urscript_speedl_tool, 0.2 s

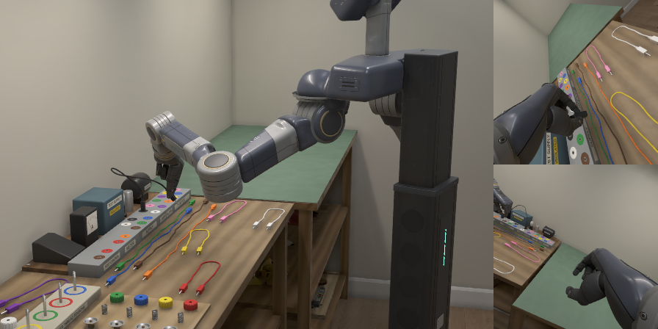R 264 439 2399, -39 91 -17, -91 -34 24, 14, tips 15 26 125, 15 67 125, 6 44 74, -10 40 66, -21 39 60. L -212 560 1976, -16 99 5, -19 2 -98, 0, tips 15 -37 124, 16 -58 126, 7 -45 62, -10 -42 56, -22 -41 51. Base. Camera 681, 0 24 97, 100 0 0

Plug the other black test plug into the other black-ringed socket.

speedl(in_tool([-0.001, 0.001, 0.001, 0.00, 0.00, 0.00]), a=5) # right
rq_move(217) # right
set_thumb([0.000, 0.000, 0.000]) # right
set_index([0.000, 0.000, 0.000]) # right
set_middle([0.000, 0.000, 0.000]) # right
set_ring([0.000, 0.000, 0.000]) # right
set_little([0.000, 0.000, 0.000]) # right
speedl(in_tool([-0.172, -0.005, 0.007, 0.01, -1.03, -0.07]), a=5) # left
rq_move(254) # left
set_thumb([0.000, 0.000, 0.000]) # left
set_index([0.000, 0.000, 0.000]) # left
set_middle([0.000, 0.000, 0.000]) # left
set_ring([0.000, 0.000, 0.000]) # left
set_little([0.000, 0.000, 0.000]) # left
set_base([0.000, 0.000, 0.00])
